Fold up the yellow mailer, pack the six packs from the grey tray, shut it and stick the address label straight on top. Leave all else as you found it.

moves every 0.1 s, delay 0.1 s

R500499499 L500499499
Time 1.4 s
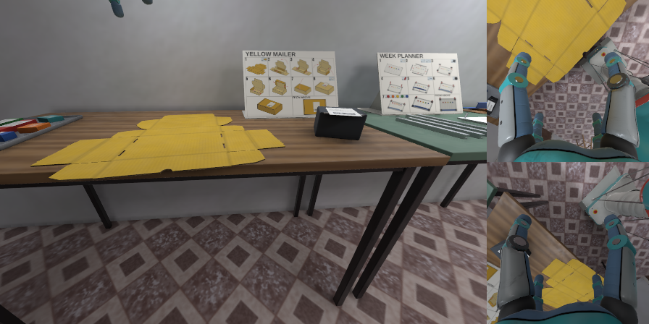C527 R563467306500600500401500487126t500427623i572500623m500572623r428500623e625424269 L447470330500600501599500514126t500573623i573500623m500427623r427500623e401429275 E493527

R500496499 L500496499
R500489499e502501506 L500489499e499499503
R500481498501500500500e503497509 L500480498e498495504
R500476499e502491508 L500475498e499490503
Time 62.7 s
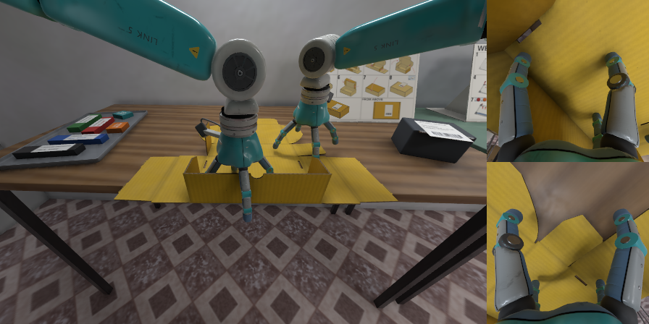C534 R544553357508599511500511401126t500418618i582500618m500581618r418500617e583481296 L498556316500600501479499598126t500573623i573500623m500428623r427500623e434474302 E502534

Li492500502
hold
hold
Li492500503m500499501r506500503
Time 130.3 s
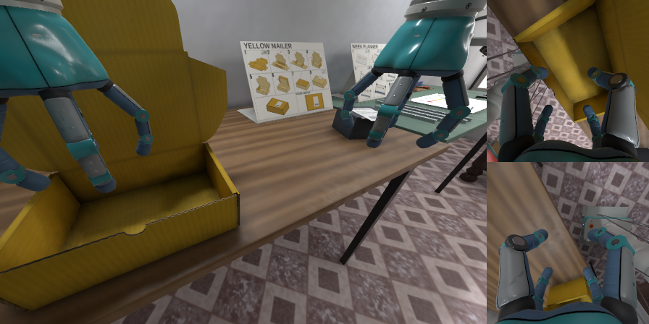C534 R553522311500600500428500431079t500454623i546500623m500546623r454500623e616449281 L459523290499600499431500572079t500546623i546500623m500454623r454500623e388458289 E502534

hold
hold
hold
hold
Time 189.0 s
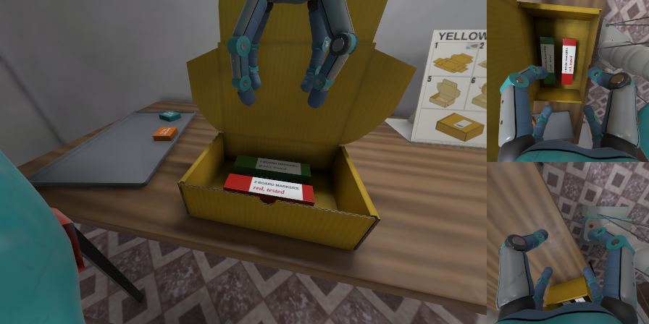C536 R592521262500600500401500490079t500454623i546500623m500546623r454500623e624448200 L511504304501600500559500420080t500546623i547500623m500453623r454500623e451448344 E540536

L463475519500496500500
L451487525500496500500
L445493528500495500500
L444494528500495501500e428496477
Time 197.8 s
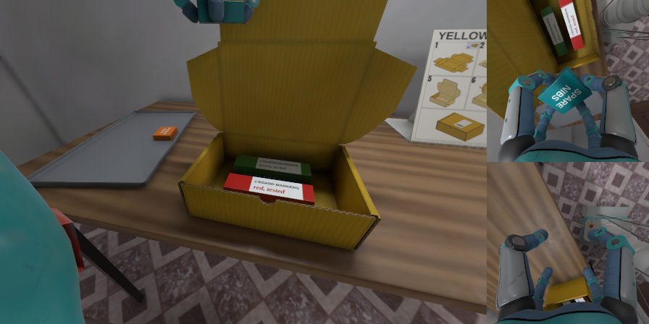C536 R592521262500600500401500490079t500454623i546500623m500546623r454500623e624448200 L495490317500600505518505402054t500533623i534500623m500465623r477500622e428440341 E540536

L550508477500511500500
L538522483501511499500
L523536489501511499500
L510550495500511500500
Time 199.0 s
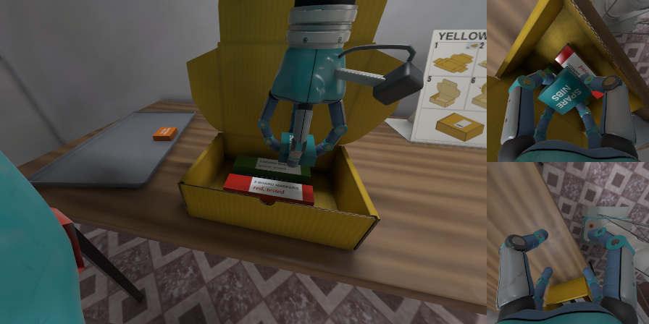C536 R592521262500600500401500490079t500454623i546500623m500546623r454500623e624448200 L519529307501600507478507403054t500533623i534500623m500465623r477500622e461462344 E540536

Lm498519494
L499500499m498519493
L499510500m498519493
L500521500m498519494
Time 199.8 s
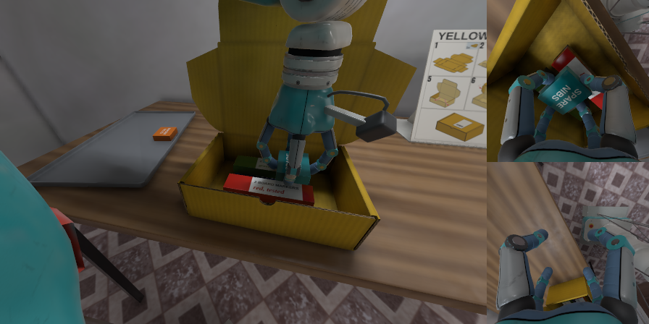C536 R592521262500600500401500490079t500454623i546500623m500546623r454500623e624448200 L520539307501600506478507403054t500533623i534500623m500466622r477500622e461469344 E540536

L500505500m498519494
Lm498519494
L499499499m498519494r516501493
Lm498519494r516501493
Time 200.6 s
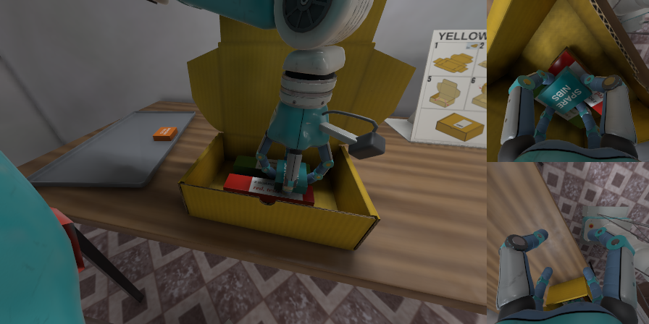C536 R592521262500600500401500490079t500454623i546500623m500546623r454500623e624448200 L519543307501600507478507403055t500533623i535500623m500465622r476500623e462471344 E540536

Lt500503500i503500500m500497500r497500500
Lt500504500i504500500m500496500r496500500
Lt500512500i511500500m500489500r480500500
Lt500509500i508500500m500491500
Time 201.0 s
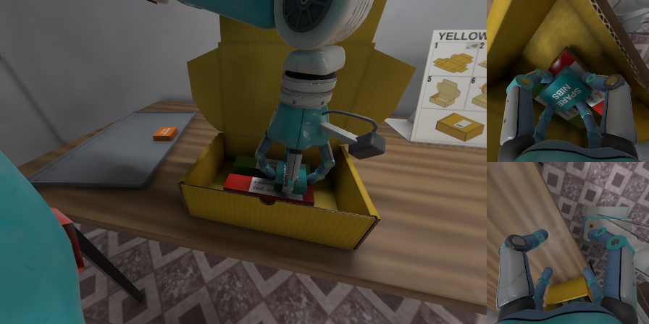C536 R592521262500600500401500490079t500454623i546500623m500546623r454500623e624448200 L519543307501600507478507403061t500537623i538500623m500462622r473500623e462471344 E540536

Lm500494500r484500500
Li502500500
hold
hold
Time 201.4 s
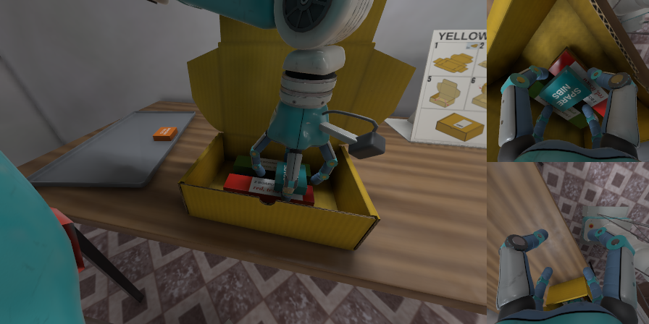C536 R592521262500600500401500490079t500454623i546500623m500546623r454500623e624448200 L519543307501600507478507403078t500546623i546500623m500454622r455500623e462471344 E540536

L500497500
L500486500
L499471500
L499457499
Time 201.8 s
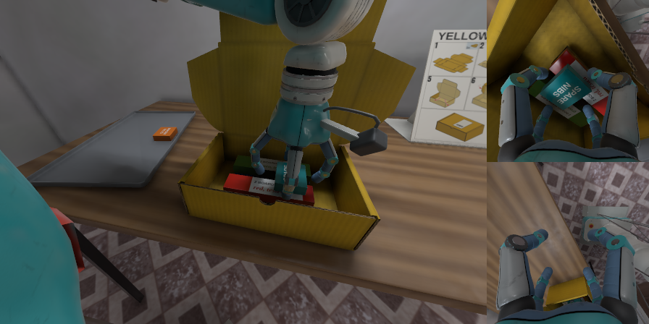C536 R592521262500600500401500490079t500454623i546500623m500546623r454500623e624448200 L519541307501600506478507403078t500546623i546500623m500454622r454500623e461470344 E540536

L500448499500499500500
L500442500
L499440500499498500500e494464497
L498441500e494464495
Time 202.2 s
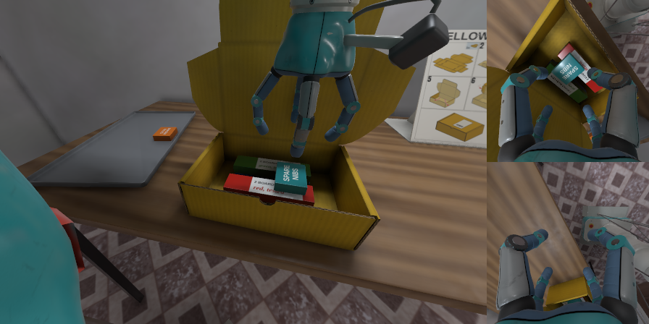C536 R592521262500600500401500490079t500454623i546500623m500546623r454500623e624448200 L520519307502600507479507402078t500546623i546500623m500454622r454500623e459457344 E540536

L495443501499498500500
L483451504
L470459507500498501500
L458467511500498501500
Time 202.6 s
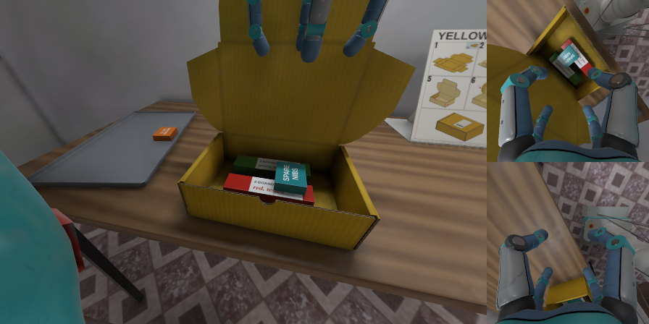C536 R592521262500600500401500490079t500454623i546500623m500546623r454500623e623448200 L516495308502600505482505402078t500546623i546500623m500454622r454500623e453443343 E540536

L450471513499498501500
L447474513499498500500
L447474513e438490484
L448474513500498501500
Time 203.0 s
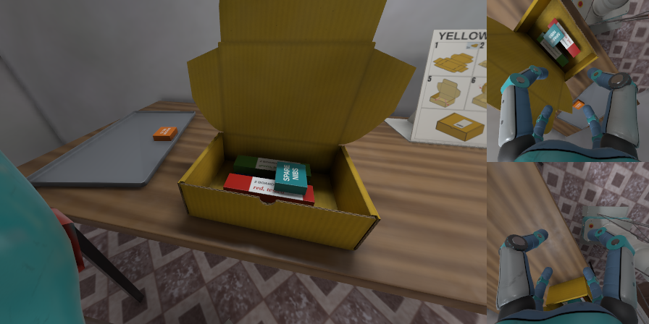C536 R592521262500600500401500490079t500454623i546500623m500546623r454500623e624448200 L496482313502600504485504401078t500546623i546500623m500454622r454500623e429438340 E540536

L449476514
L453485520499498501500
L458496526499498501500
L465511534499498501500
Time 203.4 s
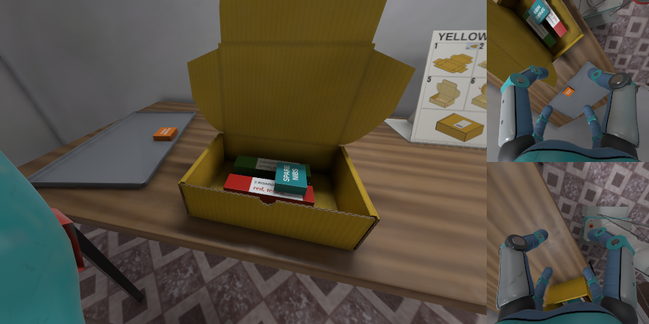C536 R592522262500600500401500490079t500454623i546500623m500546623r454500623e624449200 L474474321501600504487504401078t500546623i546500623m500454622r454500623e404437330 E540536

L471523540500498501500
L475528543500498500500
L475529544500498500500
L475529544500498500500
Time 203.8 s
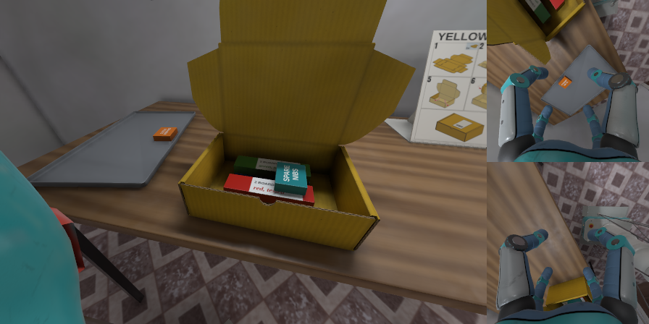C536 R592522262500600500401500490079t500454623i546500623m500546623r454500623e624449200 L460482337501600502490502400078t500546623i546500623m500454622r454500623e390439320 E540536

L475529543500498500500
L476531541
L478534537500498500500
L484540526
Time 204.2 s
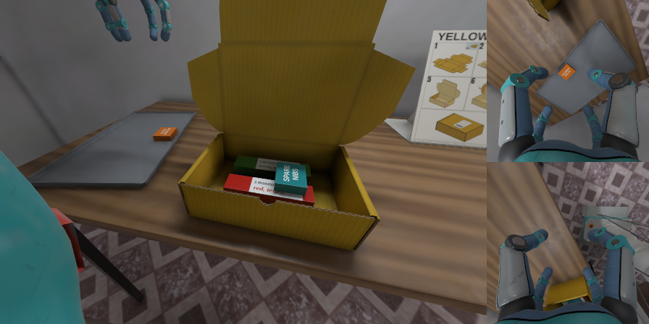C536 R592521262500600500401500490079t500454623i546500623m500546623r454500623e624448200 L449496357501600501493501400078t500546623i546500623m500454622r454500623e387441318 E540536

L491547515500498501500
L497553506
L499557501500498500500
L499558499
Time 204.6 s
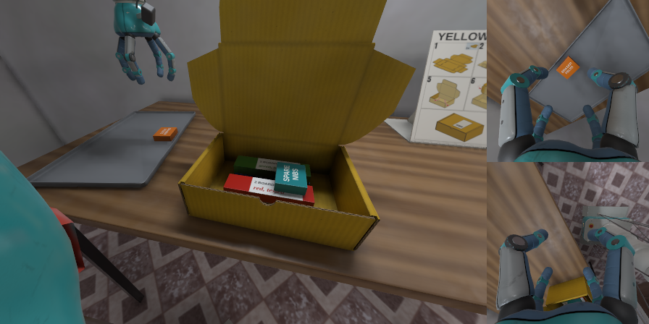C536 R592521262500600500401500490079t500454623i546500623m500546623r454500623e624448200 L444517365500600500496500400078t500546623i546500623m500454622r454500623e389445322 E540536

L500554499500498499500e511515514
L500533499
hold
hold
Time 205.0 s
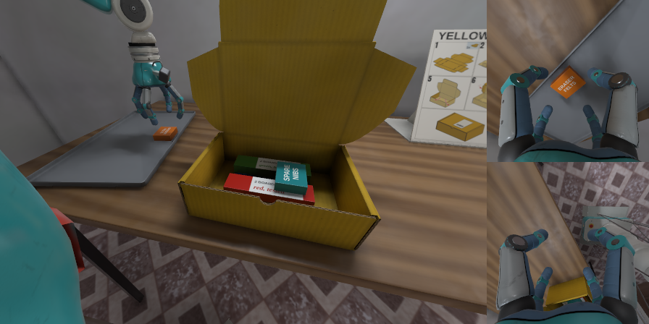C536 R592521262500600500401500490079t500454623i546500623m500546623r454500623e624448200 L445538365500600500498500400078t500546623i546500623m500454622r454500623e393451327 E540536

hold
hold
L493509503t500497500i497500500m500503500r503500500
L486519506t500494500i492500500m500508500r508500500
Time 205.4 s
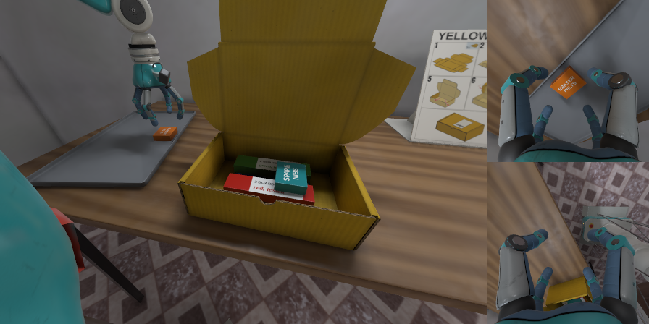C536 R592521262500600500401500490079t500454623i546500623m500546623r454500623e624448200 L444538365500600500498500400078t500546623i546500623m500454622r454500623e393451327 E540536

L486522506t500497500i497500500m500503500r503500500
L490520504500499500500t500493500i490500499m500510500r510500499
L495518502t500501500i502500500m500499500r499500500
L498515500i502500500r498500500
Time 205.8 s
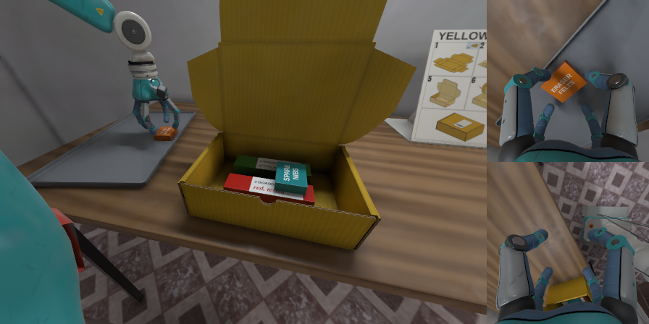C536 R592521262500600500401500490079t500454623i546500623m500546623r454500623e624448200 L439548367500600500499500400068t500541623i541500623m500459623r459500623e394454328 E540536

L499510499i505500501
L499503500
hold
hold
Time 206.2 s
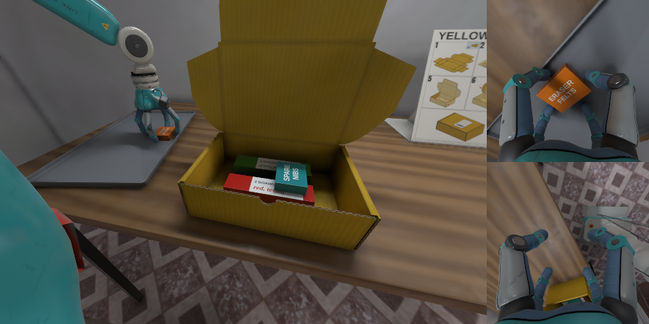C536 R592521262500600500401500490079t500454623i546500623m500546623r454500623e624448200 L439552367500600500499500400070t500542623i542500623m500458622r458500623e395456329 E540536

hold
Lt500496500i496500500m500504500r504500500
Li495500500r505500500
Lt500495500m500505500
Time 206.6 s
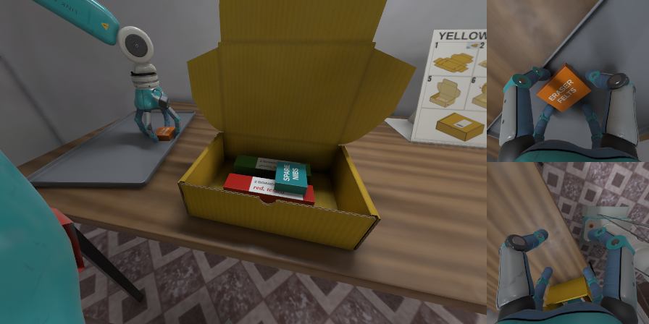C536 R592521262500600500401500490079t500454623i546500623m500546623r454500623e624448200 L439552367500600500499500400070t500542623i542500623m500458622r458500623e395456329 E540536

Lt500496500i495500500m500504500r505500500
Lt500496500i495500500m500504500r505500500
Lt500496500i495500500m500504500r505500500
Lt500496500i495500500m500504500r505500500
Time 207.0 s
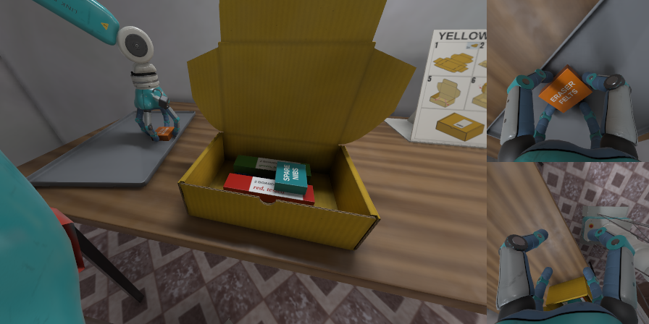C536 R592521262500600500401500490079t500454623i546500623m500546623r454500623e624448200 L439552367500600500499500400059t500536623i537500623m500463623r464500623e395456329 E540536

Lt500501500i499500500m500499500r505500500
Li501500500r505500500
Lm500499500r505500500
Lr505500500
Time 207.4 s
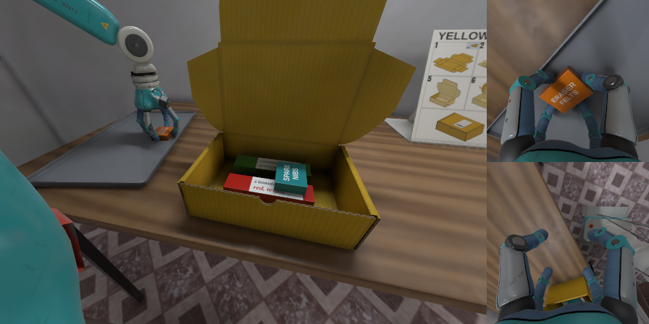C536 R592521262500600500401500490079t500454623i546500623m500546623r454500623e624448200 L439552367500600500499500400059t500536623i535500623m500463623r469500623e395456329 E540536

Lr505500500
Lr505500500
Lr505500500
Lt500498500i496500499m500503500r503500499
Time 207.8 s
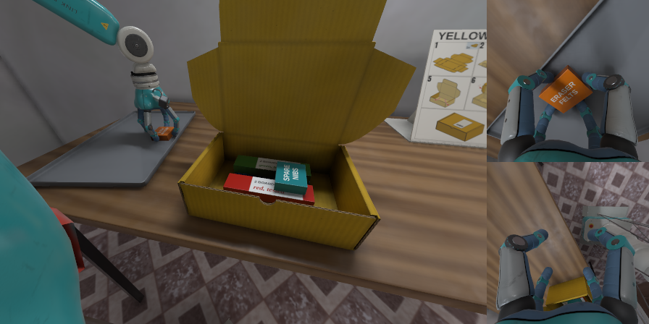C536 R592521262500600500401500490079t500454623i546500623m500546623r454500623e624448200 L439552367500600500499500400060t500537623i536500623m500463623r474500623e395456329 E540536

Lt500492499i488500497m500511498r510500496
Lt500487497i480500494m500518495r517500492
Lt500486496i478500493m500520494r519500491
hold
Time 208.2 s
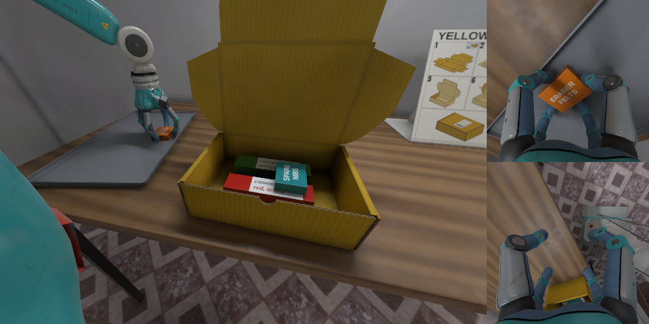C536 R592521262500600500401500490079t500454623i546500623m500546623r454500623e624448200 L439552367500600500499500400055t500534623i535500623m500465623r476500623e395456329 E540536

hold
L500483500
L500466499
L502459495
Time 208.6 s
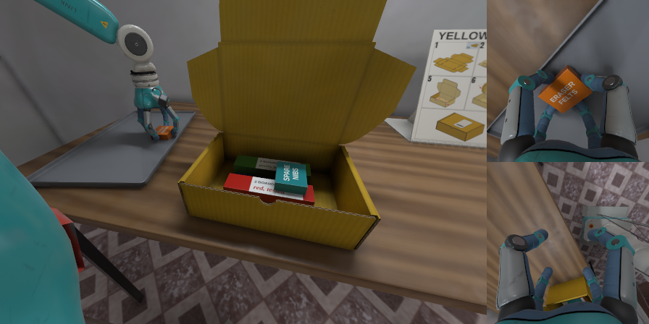C536 R592521262500600500401500490079t500454623i546500623m500546623r454500623e624448200 L439550367500600500499500400054t500534623i534500623m500466622r477500622e394455328 E540536

L506459490500501500500
L511457483500502500500
L516455476500502500500
L519454471500502500500
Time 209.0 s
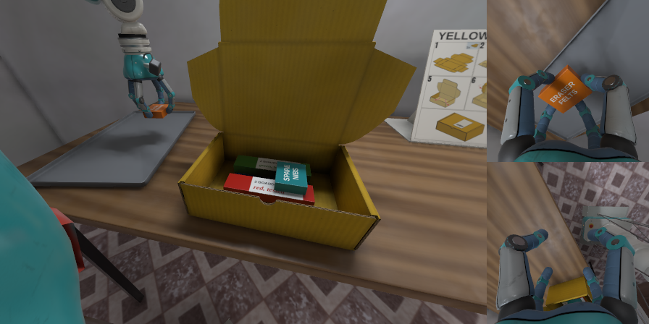C536 R592521262500600500401500490079t500454623i546500623m500546623r454500623e624448200 L442532363500600500498500400054t500534623i534500623m500466622r477500622e390447323 E540536

L520454469499502500500
L520454469499503500500
L520454469
L520454469500502500500
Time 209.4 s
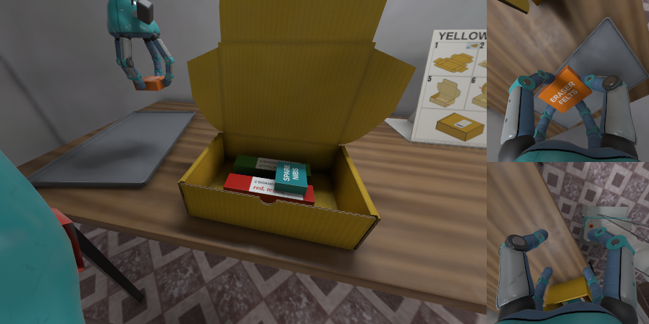C536 R592521262500600500401500490079t500454623i546500623m500546623r454500623e624448200 L450512350500600500494500400054t500534623i534500623m500466622r477500622e387442318 E540536

L521455469500503500500
L524461469499503500500
L529469470499502500500
L537481471499502500500e530499527
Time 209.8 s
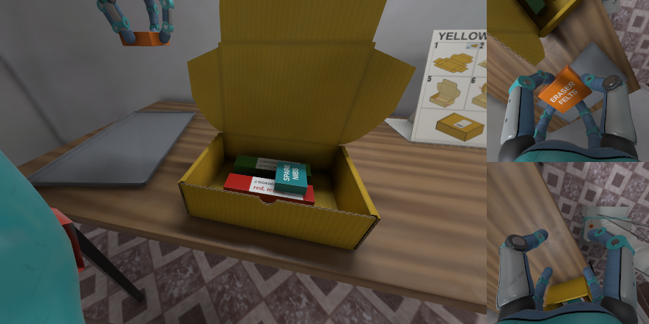C536 R592521262500600500401500490079t500454623i546500623m500546623r454500623e624448200 L460493337500600500490500400054t500534623i534500623m500466622r477500622e390441320 E540536

L545494471500503500500e543499533
L549501471500503500500
L550505472499502500500
L547509474499502500500
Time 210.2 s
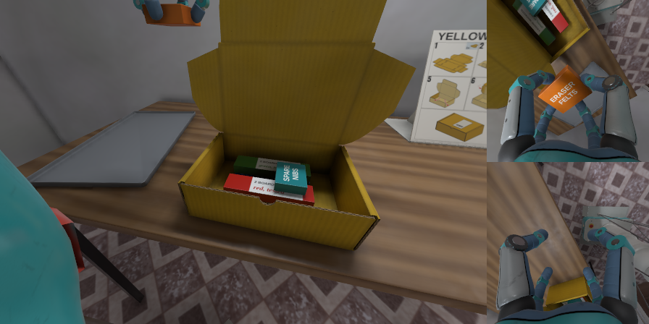C536 R592521262500600500401500490079t500454623i546500623m500546623r454500623e624448200 L479489324500600500486500401054t500534623i534500623m500466622r477500622e408441334 E540536

L542514476500502499500
L530526483500503499500e538510512
L517540490500503499500r517500493
L506550495500502499500
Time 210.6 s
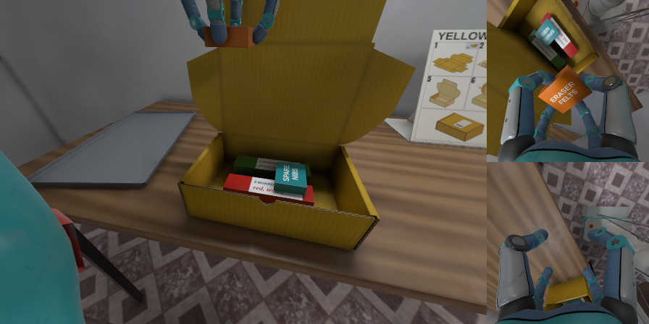C536 R592521262500600500401500490079t500454623i546500623m500546623r454500623e623448200 L497497314499600500483500401054t500534623i534500623m500466622r477500622e430445343 E540536

L501555498500502499500
L499557499500503500500
L499553499500503500500
L499531499
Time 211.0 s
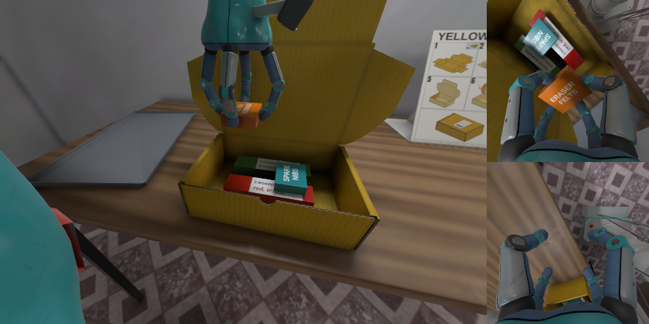C536 R592522262500600500401500490079t500454623i546500623m500546623r454500623e624448200 L499521313499600500479500402054t500534623i534500623m500466622r477500622e435458346 E540536

L499509499
Le500497500
hold
hold
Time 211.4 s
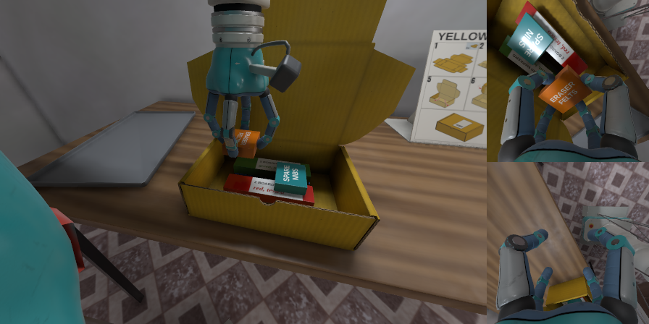C536 R592521262500600500401500490079t500454623i546500623m500546623r454500623e624448200 L499530313500600500478500402054t500534623i534500623m500466622r477500622e436462346 E540536

hold
L499510500
L499522500
L499525499
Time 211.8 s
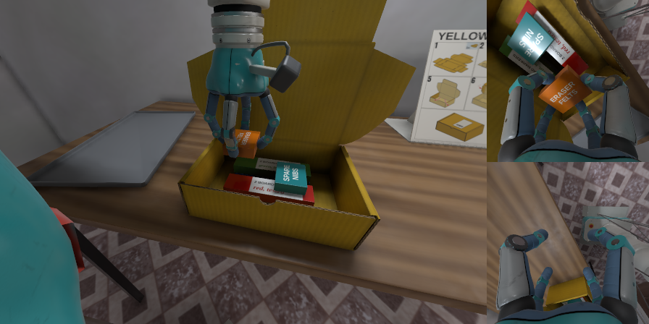C536 R592521262500600500401500490079t500454623i546500623m500546623r454500623e624448200 L499531313500600500478500402054t500534623i534500623m500466622r477500622e436463346 E540536

L500522499
L500516499
L500512499m499519495
L499506499m499519495
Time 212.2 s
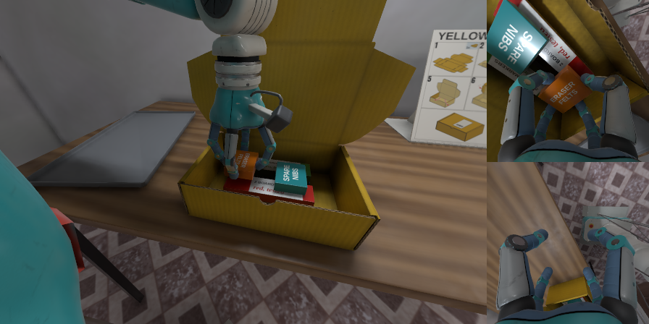C536 R592521262500600500401500490079t500454623i546500623m500546623r454500623e624448200 L499541313500600500478500402054t500534623i534500623m500466622r477500622e437470346 E540536

Lm499519495
Lm499518494
Lm499518494
Lt500490497i484500496m499514496r513500495
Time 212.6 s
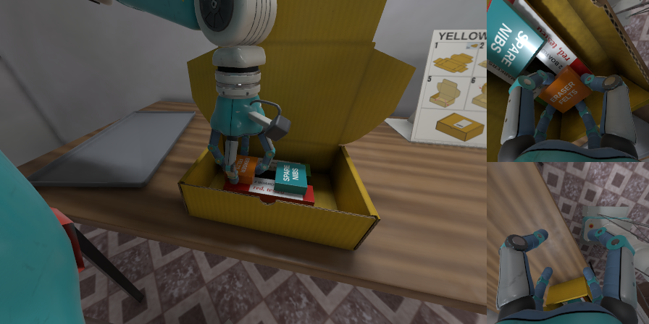C536 R592521262500600500401500490079t500454623i546500623m500546623r454500623e624448200 L499543313500600500478500402054t500534623i534500623m500466623r477500622e437471346 E540536

L500499500t500497499i494500499m500505499r504500499
Lt500501500i501500500m500499500r499500500
Lt500502500i502500500m500498500r498500500
Lt500503500i503500500m500497500r497500500
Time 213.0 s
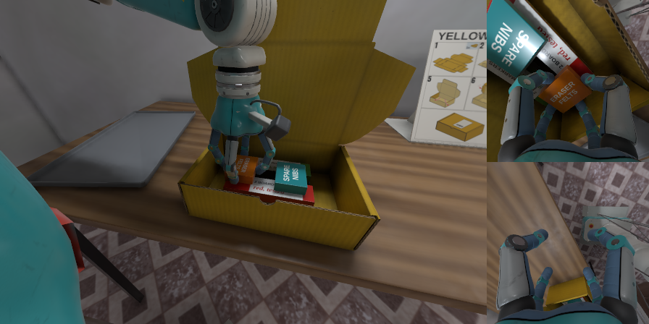C536 R592521262500600500401500490079t500454623i546500623m500546623r454500623e624448200 L499543313500600500478500402056t500535623i535500623m500465623r476500623e437471346 E540536

Lt500504500i504500500m500496500r496500500
Lt500512500i511500500m500488500r480500500
Lt500509500i509500500m500491500
Li506500500r484500500
